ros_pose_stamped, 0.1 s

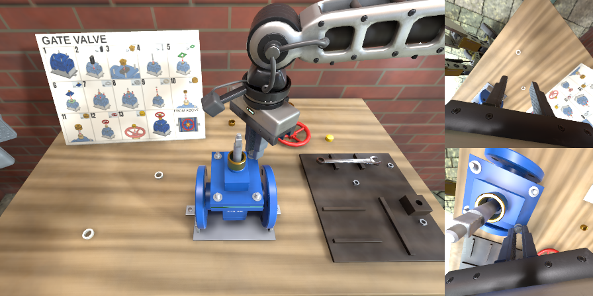R 392 -63 160, 0 0 -100, 82 58 0, 12. L 301 284 274, 0 0 -100, 87 50 0, 43. Base. Head 0 49. Camera 118 0 475, 66 0 -75, 0 -100 0
right_pose: {position: {x: 0.3922, y: -0.0630, z: 0.1602}, orientation: {x: -0.461, y: -0.888, z: 0.000, w: 0.000}}
right_gripper: {position: 0.0120}
left_pose: {position: {x: 0.3013, y: 0.2837, z: 0.2737}, orientation: {x: 0.501, y: 0.865, z: 0.000, w: 0.001}}
left_gripper: {position: 0.0427}
base: {forward: 0.0000, left: 0.0000, turn_left: 0.000}
head: {pan: 0.000, tilt: 0.849}

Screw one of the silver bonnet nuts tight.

right_pose: {position: {x: 0.3892, y: -0.0640, z: 0.1602}, orientation: {x: -0.665, y: -0.747, z: -0.001, w: 0.000}}
right_gripper: {position: 0.0070}
left_pose: {position: {x: 0.3011, y: 0.2837, z: 0.2736}, orientation: {x: 0.501, y: 0.865, z: 0.001, w: 0.001}}
